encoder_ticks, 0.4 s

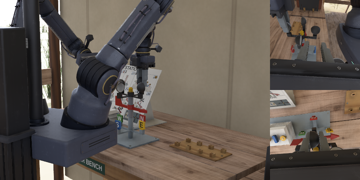R joints 6 35 32 96 -40 68 59, 468 -122 238, 0 0 -100, -29 -96 0, 20. L joints -11 31 -15 108 52 75 -135, 387 32 287, -25 -87 -42, -96 27 0, 31. Torso joints 576. Base. Camera -960 -997 533, 83 53 -19, 54 -84 0
2118,2445,2411,3140,1599,2819,2718,20,1919,2401,1873,3272,2634,2899,509,31,576,0,0,2048

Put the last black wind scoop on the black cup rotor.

2117,2459,2408,3147,1588,2805,2706,0,1919,2401,1873,3272,2634,2899,509,31,576,0,0,2048
